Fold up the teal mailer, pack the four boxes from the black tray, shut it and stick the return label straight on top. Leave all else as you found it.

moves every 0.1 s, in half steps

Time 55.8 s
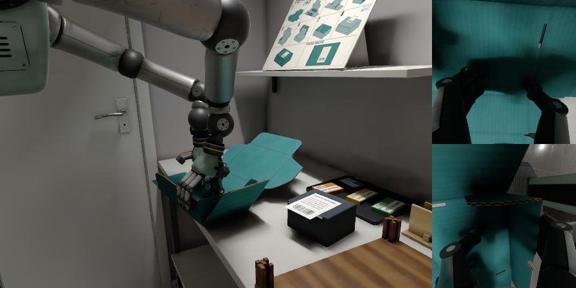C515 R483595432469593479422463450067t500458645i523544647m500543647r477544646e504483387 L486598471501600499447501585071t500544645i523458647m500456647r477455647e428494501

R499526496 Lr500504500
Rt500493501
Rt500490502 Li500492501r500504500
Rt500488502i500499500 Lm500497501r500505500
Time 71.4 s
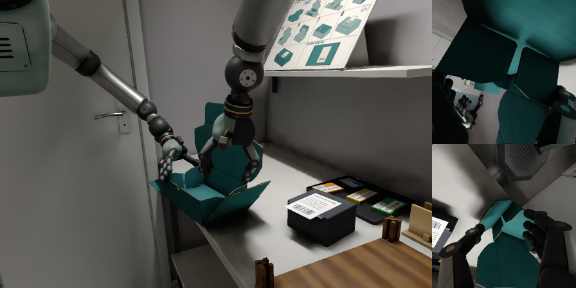C515 R504561404482596523405477523070t500456645i523543647m500543647r477542647e521468317 L474585470550557435565524572126t500594633i523407634m500407634r477407635e381490521

R532496468509532504500 Lt500500499i500501500m500499499
R531500472509530510500 Lr500499499
R528506475509530516500e483504455 Lt500501500
R529510479508528519500 Lt500500501
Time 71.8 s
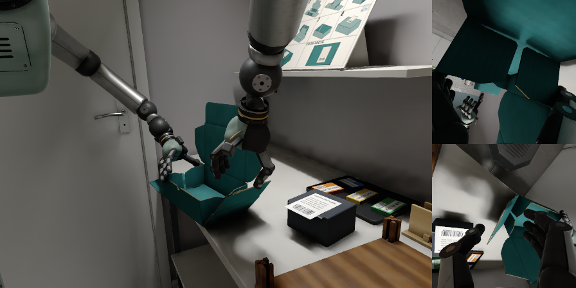C515 R510561398482592534415468543070t500456645i523543647m500543647r477542647e516469304 L474585470550557435565524572126t500594632i523408634m500407634r477406634e381490521

R529512479508528521500 Lt500498502r500501500
R527512479510526520500
R527512479510528520500 Lt500498501i500499500
R527512479508528521500 Lr500499500
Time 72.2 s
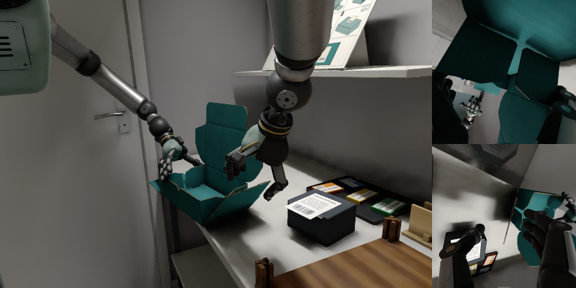C515 R517564394476587544432453557070t500456645i523543647m500543647r477542647e512471296 L474585470550557435565524572126t500594632i523407634m500407634r477407634e381490521

R525514480508526521500
R526518482508526521500
R518540489507522517500 Li500502501
R508572498505516511500 Lt500499501i500503501
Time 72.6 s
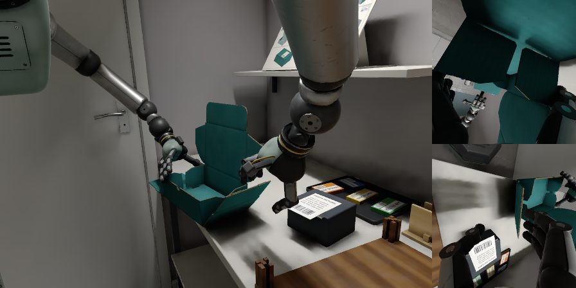C515 R522570390473580553452441565070t500456645i523543647m500543647r477542647e510475293 L474585470550557435565524572126t500594632i523405633m500407634r477406634e381490521

R499566502504508505500 Lt500498502i500503502m500500501r500501501
R496532501 Lr500501500
R498504501 Lt500498501i500500501
Lt500499501i500501501m500500499
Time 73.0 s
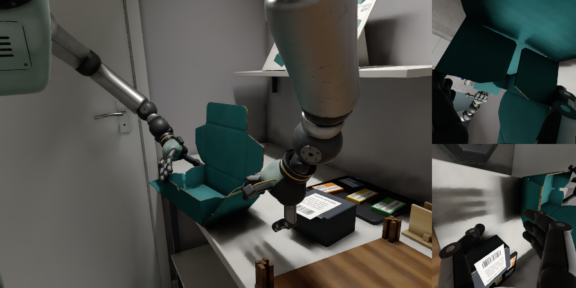C515 R523578391473579555456439565070t500456645i523543647m500543647r477542647e510479295 L474585470550557435565524572126t500594633i523406634m500406635r477407634e381490521

Lm500500499r500499499
hold
Lt500499500i500501500
L496498501m500499500
Lt500499500
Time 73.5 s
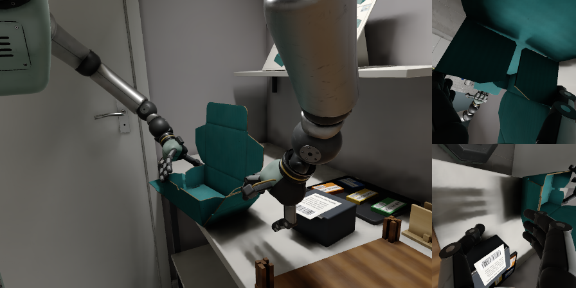C515 R523578391473579555456439565070t500456645i523543647m500543647r477542647e510479295 L474585470550557435565524572126t500594632i523406634m500406634r477407634e381490521

Lt500501500
Lt500500501
Lt500498501m500501500
Lt500498501
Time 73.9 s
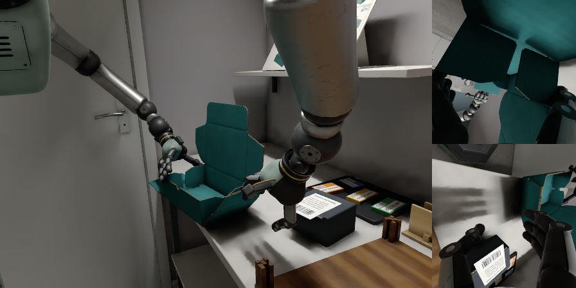C515 R522578391473579555456439565070t500456645i523543647m500543647r477542647e510479295 L474585470550557435565524572126t500595632i523407634m500406634r477407634e381490521

R497504503506500505500t500503500i500497500m500497500r500497500
R490516509516498512500t500505500i500495500m500495500r500495500 Lm500499500
R482520518523498516500
R477510528523498516500t500501500i500500499m500500499r500500499
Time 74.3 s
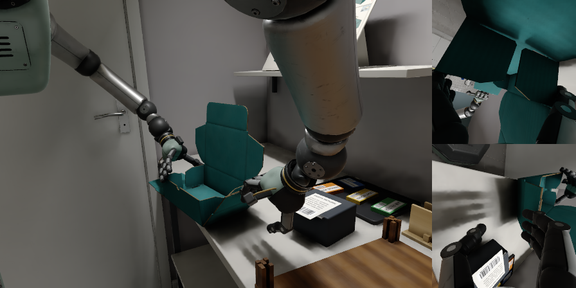C515 R521581393467570563460429558063t500459645i523539647m500539647r477539647e510483296 L474585470550557435565524572126t500594632i523407634m500406634r477407634e381490521

R469494538520500513500t500505500i500497500m500497500r500497500e502520514
R464478548517500510500t500501500i500499500m500499500r500499500e501512510
R458472556515500508500t500503500e502514514 Lt500499501m500501500
R455476559511500509500t500501500i500499500m500499500e504516520
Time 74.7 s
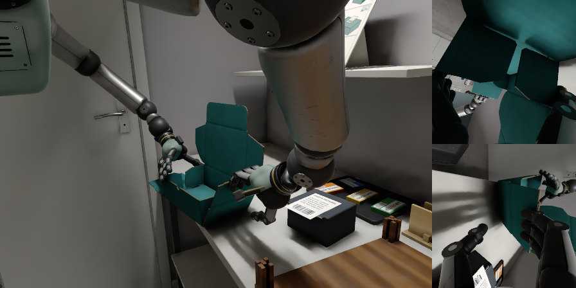C515 R513578404461558571466419548059t500461645i523538647m500538647r477537647e510487299 L474585470550557435565524572126t500594632i523407634m500406634r477407634e381490521

R455482559508500506500
R453488562505500503500
R463494551
R480496525 Lt500499500
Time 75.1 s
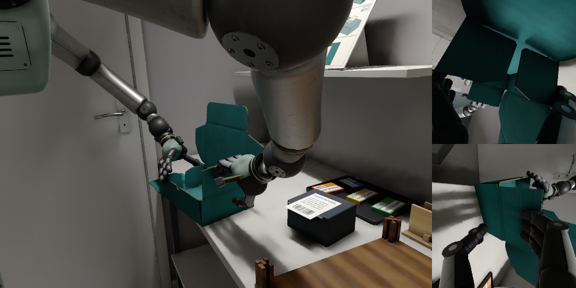C515 R504575417459554573469416545058t500462645i523537647m500538647r477537647e511490304 L474585470550557435565524572126t500595632i523407634m500407634r477407634e381490521

hold
hold
Ri500501500 Lm500499500
Lt500499501
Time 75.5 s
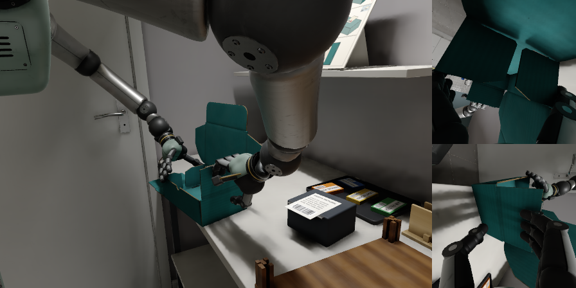C515 R504575417459554574469416545058t500462645i523536647m500538647r477537647e511491304 L474585470550557435565524572126t500594632i523407634m500406634r477407634e381490521

R491502511494500495500 Lt500496503i500502501m500502501r500501501
R480504531485502490500 Lt500492506i500504502m500504502r500503502
R472506539477502484500 Lt500488507i500505503m500506503r500505503
R473510535472500481500 Lt500490507
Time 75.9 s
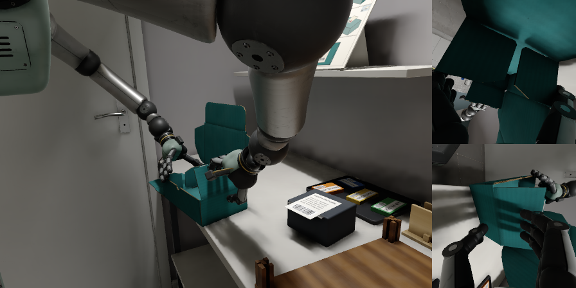C515 R501576423464564568464423553058t500462645i523536646m500537647r477537647e513490309 L474585471550557435565524572126t500591634i523408634m500409636r477409635e381490521

R477514530471500479500 Lt500493505i500505503
R483518522470500477500i500502501e522488569 Lt500498501i500504502
R487518514469500478500 L498500494t500501500m500499500r500499500
R491518511466500477500 Lt500502499i500502502m500498499r500498499
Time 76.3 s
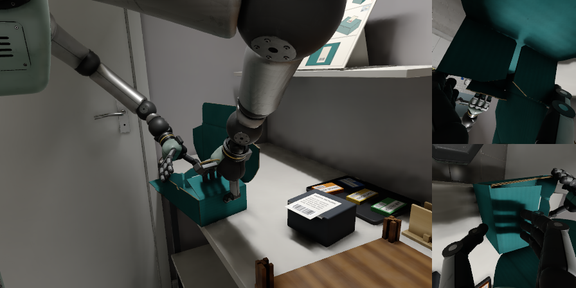C515 R497580427475582551453443568058t500462645i523537647m500537647r477537647e518488322 L474585471550557435565524572126t500589635i523409635m500411637r477411637e380490521

R493516506466500477500
R495512504468502476500 Lt500501500m500498499
R498508501476502482500 Lt500501499r500499499
Lr500499499
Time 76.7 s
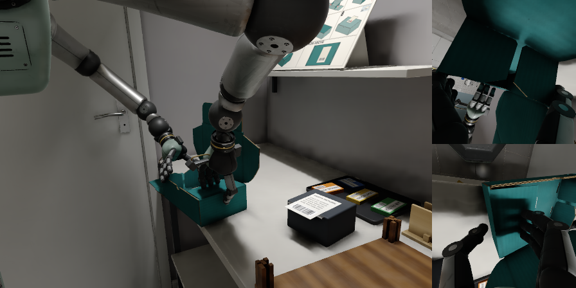C515 R497583428489594532446467578058t500462645i523539647m500537647r477537647e520486338 L474585471550557435565524572126t500592634i523408635m500409636r477409636e381490521

Ri500499500 Li500501501m500499499
Ri500498500 Lr500499499
hold
Ri500497500
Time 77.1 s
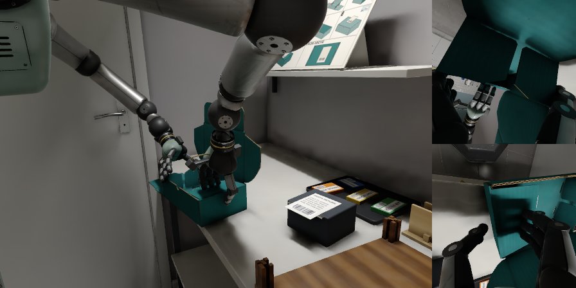C515 R497583428489594531446468578058t500462645i523540647m500537647r477537647e520486338 L474585470550557435565524572126t500593633i523407635m500408635r477409635e381490521

R498500499497500497500t500502500m500498500r500498500 Lt500499501
R494506502486498489500t500506500i500494500m500494500r500494500 Lm500501500
R493512504477498484500t500509500i500491500m500491500r500491500 Lt500498501
R495522506477500484500t500511500i500488500m500489500r500489500
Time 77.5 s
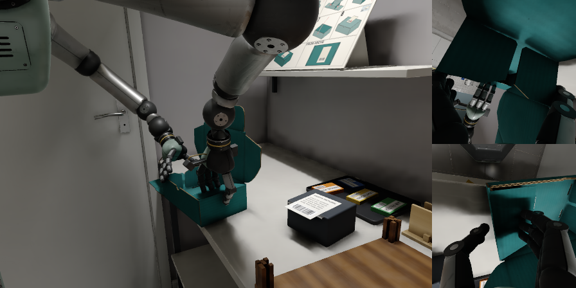C515 R496585428495597522444479580050t500466645i523536647m500533647r477533647e519486347 L474585470550557435565524572126t500593633i523407635m500409635r477408635e381490521

R497530503479502485500t500512500i500500499m500488500r500488500 Lt500499501
R498532499479502485500t500503500i500499500m500499500r500500499
R499528496478502483500t500503498i500499499m500500499r500501499 Lt500498502i500504502m500500501r500501501
R499524498477502484500e473502579 Li500503502
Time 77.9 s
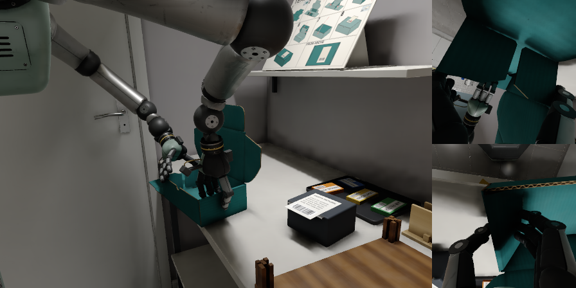C515 R496591429506600506444498583037t500473645i523532647m500527646r477527646e515487362 L474585470550557435565524572126t500593633i523407635m500409635r477408635e381490521

R499520498477504484500t500506499i500493500m500496500r500496500e469500578 Lt500499501
R499516498478504483500i500495500e466496577 Li500502501m500499500r500499500
R499514496482502487500t500504500m500496500e467488572 Lm500499499
R499510496485500490500t500504499i500497500m500497500r500497500e470488561
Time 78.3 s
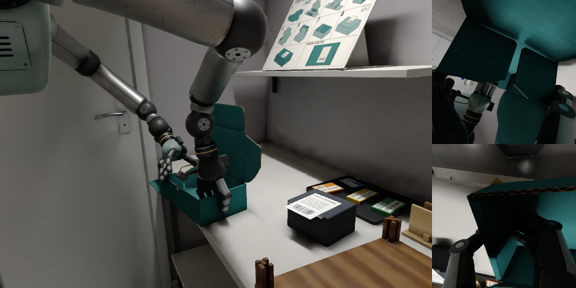C515 R497595428517598490446518583030t500476644i523527646m500525646r477524646e509486378 L474585471550557435565524572126t500593634i523408635m500408635r477408635e381490521

R499504498489502491500t500505499i500497500m500496500r500497500e474496545 Lt500499500
Rt500506498i500496499
R499500498498500499500t500507498m500496499r500496499 Lt500500499
Rt500508498i500497499m500496499
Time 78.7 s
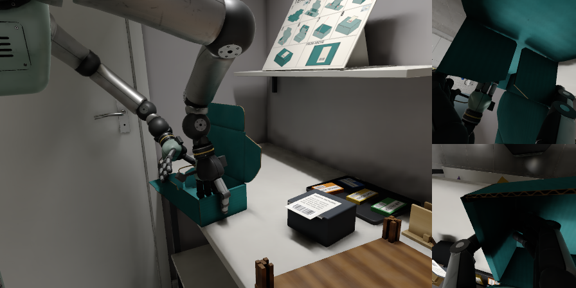C515 R497595428521597485448524582028t500477644i523525646m500523646r477522646e506485384 L474585470550557435565524572126t500593633i523408635m500408635r477408635e381490521

Rt500509497i500497499m500495499r500496499 Lt500500501
R501500496501500502500t500510497i500496499r500496499 Lt500497503i500503502m500501501r500502501
R502500493506500505500t500511497m500494499r500495499 Lt500495504m500502501r500503501
R504498493510498505500i500495499 Lt500496503r500502501
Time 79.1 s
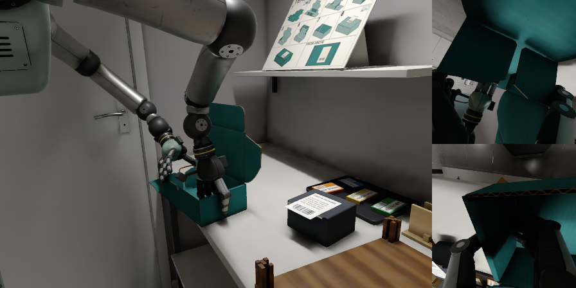C515 R497596428519597486447522582027t500478644i523524646m500523646r477522646e507485382 L474585471550557435565524572126t500592634i523408635m500409635r477409636e381490521

R504498493510498507500t500511496i500494499m500493498r500494499 Li500504503m500502501r500502501
R502496493510500507500t500511496i500494499m500491498r500492499 Lt500498501r500500501
R502496493512500507500t500512496i500493498m500490497r500491498 Lt500499500r500499500
R503496495513498509500
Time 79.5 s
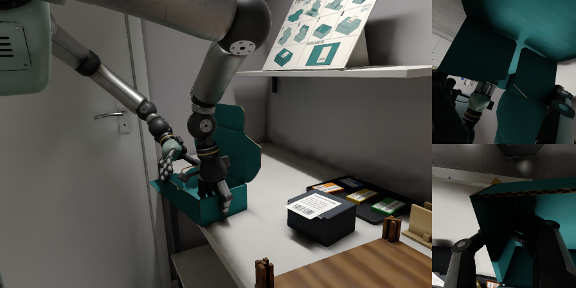C515 R497595427515599493446514583024t500481643i523523646m500522646r477522646e512484374 L474585470550557435565524572126t500592635i523408635m500410636r477410637e381490521

R505494494511498509500t500513495i500492498m500490497r500490497 Lm500499500
R504494493510498507500 Li500503502
R502496493512500507500t500514495i500492498m500488497r500488497
R502496493512500507500
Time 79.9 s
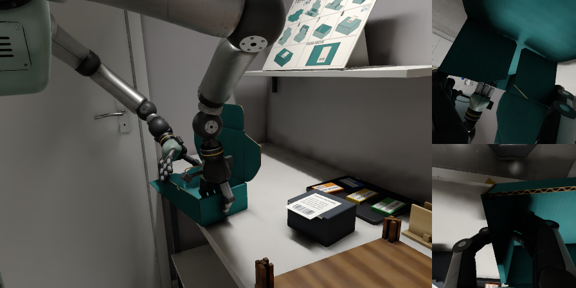C515 R498595426508600503444502583019t500483643i523521646m500521646r477520646e515484365 L474585470550557435565524572126t500592634i523409636m500409636r477410636e381490521

R502496493513498509500t500514495i500491498m500488496r500488496 Lt500500501
R503496495513498509500t500514495i500491498m500488496r500487496
R501496496510498507500t500514495i500491498m500487496r500487496
R501496496510498507500t500514494i500491497m500488496r500487495
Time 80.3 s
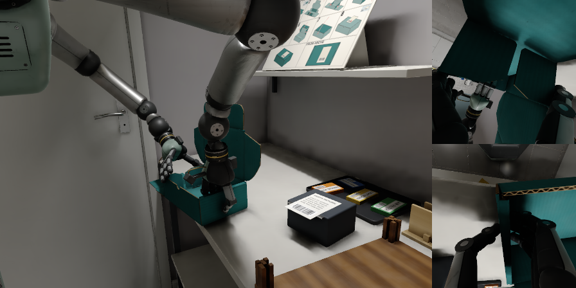C515 R498594426503599512443492582010t500488642i523516645m500516645r477515646e518484357 L474585471550557435565524572126t500593634i523409636m500409636r477410636e380490521

R501496496513500509500t500515494i500492498m500488496r500488496 Lt500498501
R499496498513500509500t500514494i500493498m500490497r500490496
R499496498512498507500e506496471
R499496498510498507500r500489496
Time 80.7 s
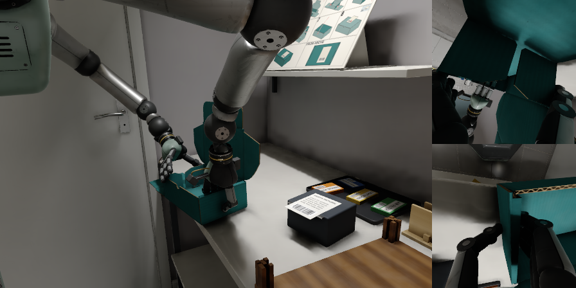C515 R499594425497598520443481580004t500491641i523513645m500512645r477512645e520484349 L474585471550557435565524572126t500593634i523409635m500409636r477410636e380490521

R499496498506500505500t500514494i500493498m500489496
Ri500492497
hold
hold
R498502501490502493500
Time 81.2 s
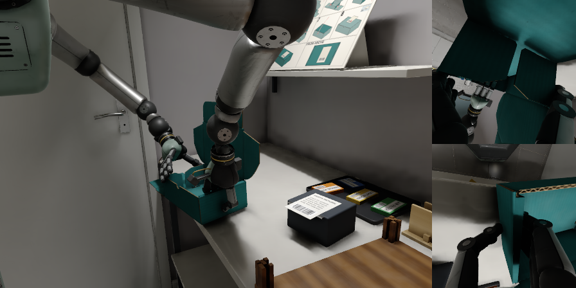C515 R499593425495597523444478580004t500491642i523512645m500512645r477512646e520484347 L474585471550557435565524572126t500593634i523409635m500409636r477410636e380490521

R496504501477502484500
R495504504474504481500
R497504505473504479500
R497502503472504481500
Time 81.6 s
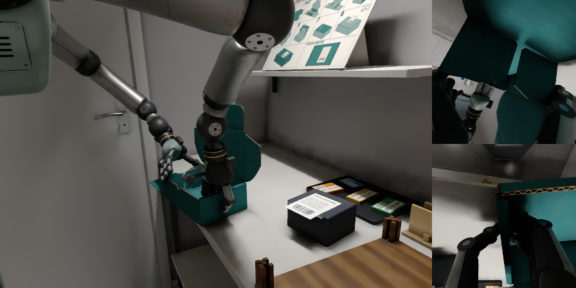C515 R498595426508600504444501583004t500489643i523512645m500511645r477511645e516484364 L474585471550557435565524572126t500593634i523409636m500409636r477410636e381490521

R496500501472504481500t500517492r500489496
R498500501474502481500
R498502501478502483500e457496579
R499506498486502489500
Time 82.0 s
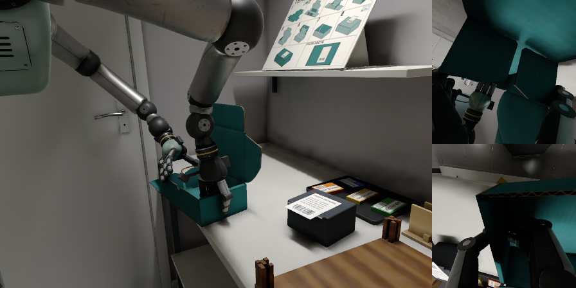C515 R498595426520597486447523581005t500488644i523511644m500510645r477510645e508484381 L474585471550557435565525572126t500593634i523409636m500409636r477410636e381490521

R501508498e483494528
R501512496
R501514496t500520490m500492498r500491497
R501508496
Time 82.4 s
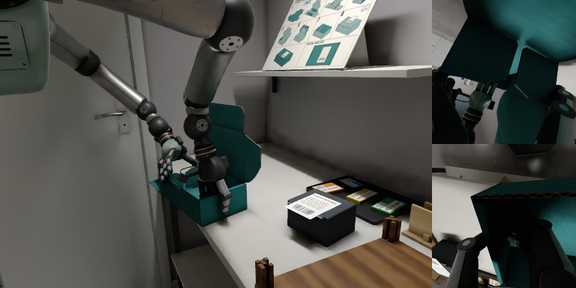C515 R498596426522596484447526581004t500488644i523510643m500510644r477510645e506482385 L473585471550557435565525572126t500593633i523409636m500409636r477410636e381490521

R501504496
R501504496
hold
hold
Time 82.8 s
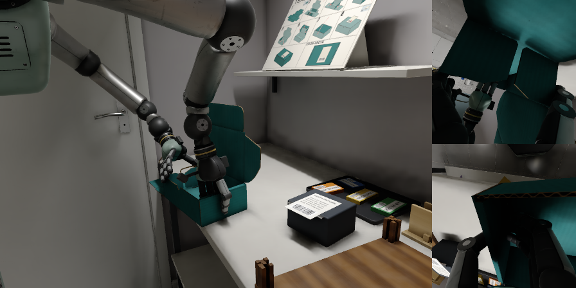C515 R498595426522596484447526581005t500488644i523510644m500510645r477510645e506482385 L473585471550557435565525572126t500593634i523409636m500409636r477410636e381490521

R501502496t500511495i500497499m500495498r500495498
R501500496t500499500i500499500m500499500r500499500
Ri500501500m500501500r500501500
R501498496
R503498495505500503500t500500499i500502500m500502500r500502500
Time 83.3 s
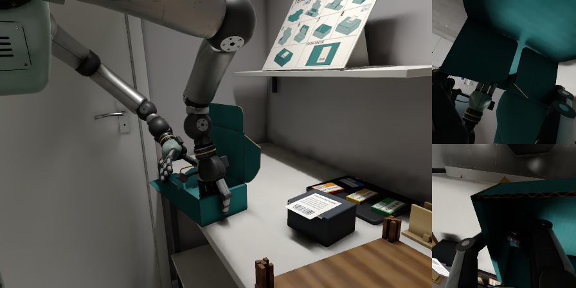C515 R498595426521596483447526581008t500485644i523511644m500511645r477511645e506482385 L474585471550557435565525572126t500593634i523409636m500409636r477410636e381490521

R503496495510500507500
R503492495515500508500t500495499i500505500m500506500r500506500
R501492496515498510500t500489501i500511502m500510501r500510501
R501492496516498512500t500486501i500515502m500513501r500513501
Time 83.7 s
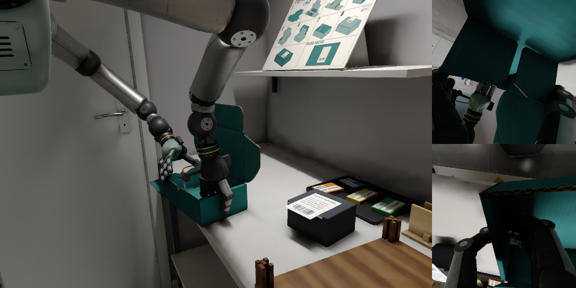C515 R499594426517598492446516583013t500483644i523514644m500514645r477514645e512481376 L474585470550557435565524572126t500593634i523409636m500409636r477410636e381490521

R501486496516498512500t500487501i500515502m500513501r500513501
R501462496516498512500
R501440496515498510500i500505500r500506500e528464446 Li500501501
R504428491515498510500i500501500m500503500e528454440
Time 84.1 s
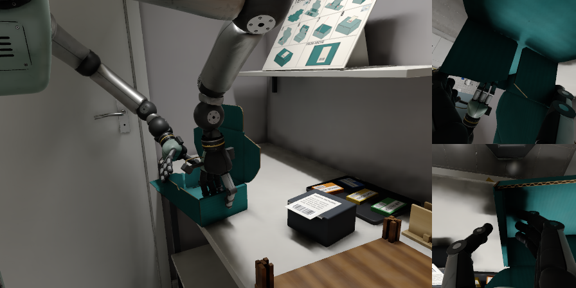C515 R499586426507600505444500583041t500470645i523530646m500528646r477529647e518476364 L474585470550557435565524572126t500593634i523409636m500409636r477410636e381490521

R508434483514498513500e525460434
R521460473509500516500t500499500
R529492464504500520500
R520504475502500514500
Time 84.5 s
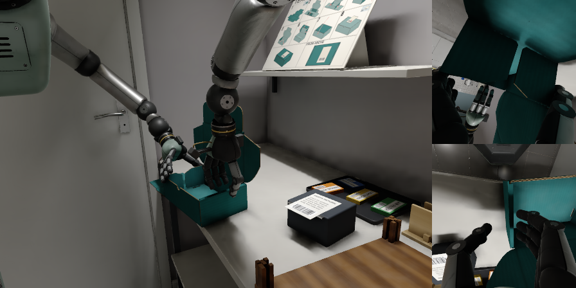C515 R502578421496599512444488582043t500469645i523530646m500530646r477530646e522470350 L474585470550557435565524572126t500593634i523409636m500409636r477410636e381490521

hold
hold
hold
R499508496
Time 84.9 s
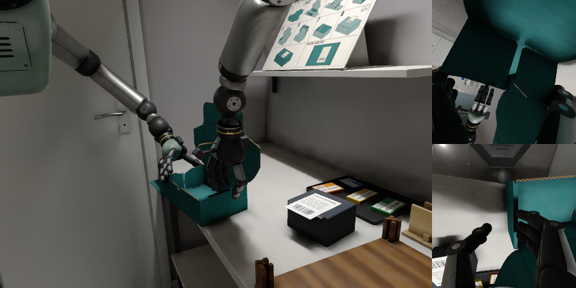C515 R503578420494599513444486582044t500469645i523530646m500530646r477530646e522471348 L474585471550557435565524572126t500592634i523409636m500409636r477410636e381490521

R500518494
R500520494500502500500
R499518496
R499522496i500500501
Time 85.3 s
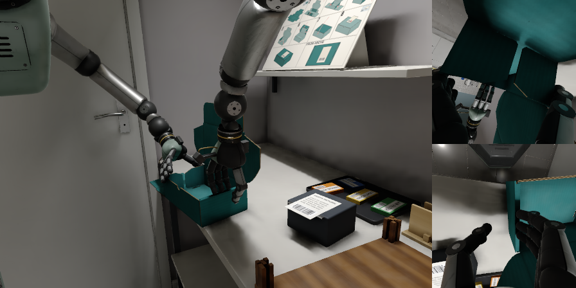C515 R503581420493599513445485582044t500469645i523530645m500530646r477530646e522473348 L474585470550557435565524572126t500592634i523409636m500409636r477410636e381490521

R500526494m500500501
hold
Ri500501503m500501502
Rr500500501
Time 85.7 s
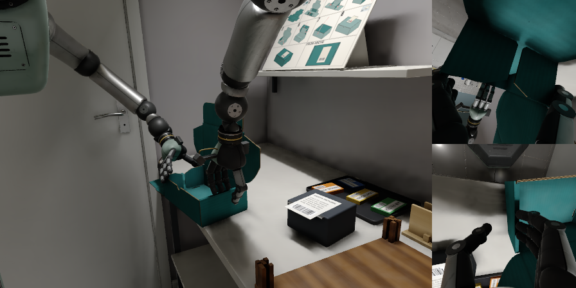C515 R503581420492599515445483582043t500469645i523529645m500529645r477530646e522473347 L473585470550557435565524572126t500592634i523409636m500409636r477410636e381490521

hold
R500520494t500498500i500504503m500504502r500503501 L501498498500500500500
R498502494t500497500i500505503m500505502r500504501 L505492494497496505500
R494484500i500506503m500506502r500505501 L508486493494492508500
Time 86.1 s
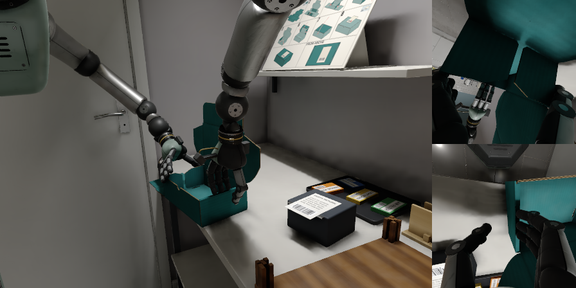C515 R503581420492599515445483582044t500468645i523530646m500530646r477531647e522473347 L474585470550557435565525572126t500593634i523409636m500409636r477410636e381490521

R481476522i500505502r500503500 L508484500492492509500i500502501
R470478540497500497500i500501499m500501499r500500499e492490552 L501486510494494508500t500501499i500499498m500499499r500498498
R467486549494500495500i500499498m500499499e485490577 L490488522495494506500t500500499i500499499m500500499r500500499
R468492553490500493500i500498498m500498499r500499500 L478490531497496503500t500502499i500497498m500499499r500499499
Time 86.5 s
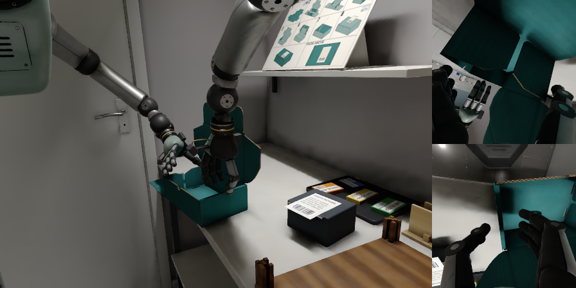C515 R498577428494599511445488583050t500466645i523534647m500534647r477533646e521471357 L474582473550557435558533574126t500592634i523410636m500409636r477409635e379489522

R469496557488500493500 L473492537497498503500r500499499
R470496555488500495500 L477492534499498502500i500499499
R482498530493500496500 L487494518
R493498506
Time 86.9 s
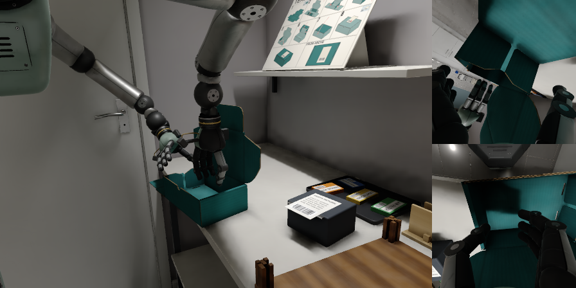C515 R493577439498600503445497583050t500466645i523533646m500533647r477533647e515471374 L470581480550557435556535575126t500594633i523408635m500408635r477408635e375486522

L501498496500500500500
L501498496
hold
hold
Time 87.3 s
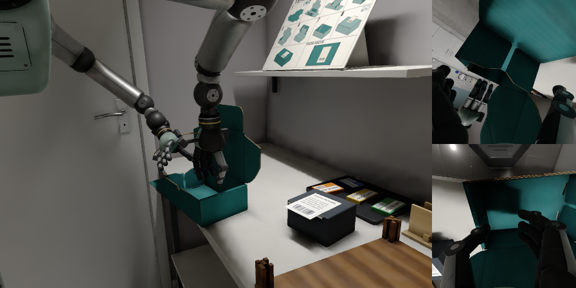C515 R493577438498600503445497583049t500466645i523533646m500533647r477533647e515471374 L470581479550557435556536575126t500594633i523408635m500408635r477408634e375486522

Lt500499501i500501501r500501501
Lt500495504i500505504m500505504r500505504
Lt500488508i500511508m500511508r500511508
Lt500484510i500513509m500513509r500515510
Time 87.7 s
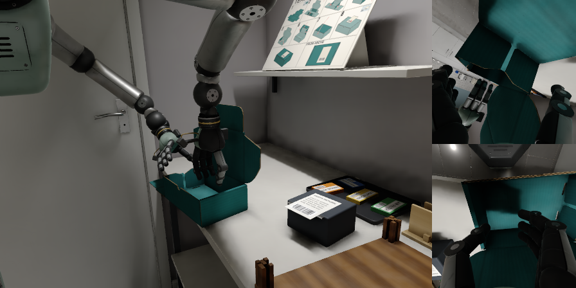C515 R493577438498600503445497583049t500466645i523533646m500533647r477533647e515471374 L470581480550557435556536575126t500590636i523412638m500412638r477412638e375486522

Lt500485509i500514509m500514509r500514509
hold
Lm500506503
hold
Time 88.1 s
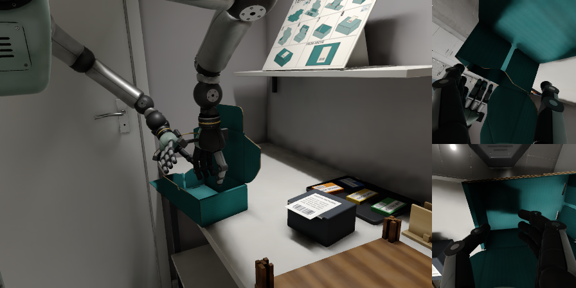C515 R493577438498600503445497583049t500466645i523533646m500533647r477533647e515471374 L470581480550557435556536575126t500577644i523425646m500425646r477425646e375486522

hold
R493538519 L474492510500496500500t500496500i500504500m500504500r500504500
R490576536 L446488522500490500500t500493500i500507500m500507500r500507500
R494594529 L437496520500480500500t500490500i500510500m500509500r500510500
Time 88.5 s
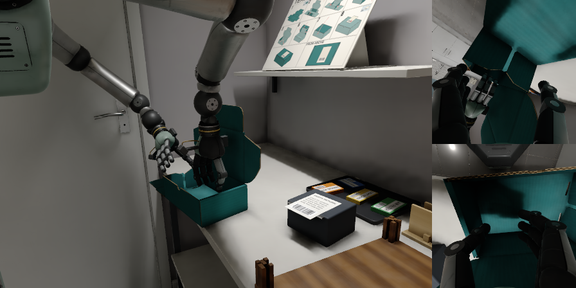C515 R492585442498600503445497583049t500466645i523533646m500533647r477533647e511477379 L465580482552557437554536577124t500572645i523430647m500430647r477430647e369484523

R502592514e469556528 L440502509500472500500t500489500i500510500m500510500r500510500
R504572501e476542517 L450504500501468498500t500491500i500511500m500510500r500510500
R503548495 L455506495501466498500t500493499i500511499m500511499r500511499
R500528494 L455508495501466498500t500494499i500510499m500511499r500511499
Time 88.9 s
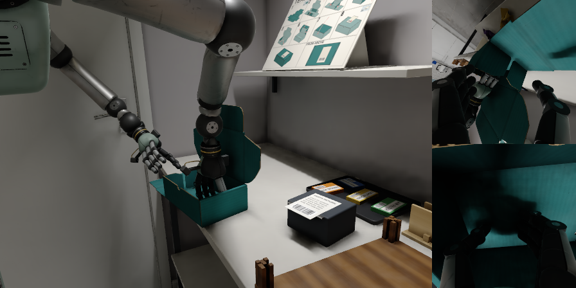C515 R492599445499600502445498583049t500467644i523533646m500533647r477533647e506485383 L453581484566557451534535587101t500561646i523443647m500443647r477443647e354481521

R500528494t500498501 L456510498499466498500t500494500i500510500m500511500r500511500
Rt500498502 L459508502499466498500t500493499i500510500m500511500r500510500
L458508500499468498500t500492499i500512500m500511500r500511500
Ri500500501 L458508498502468499500t500491500i500511500m500511500r500511500
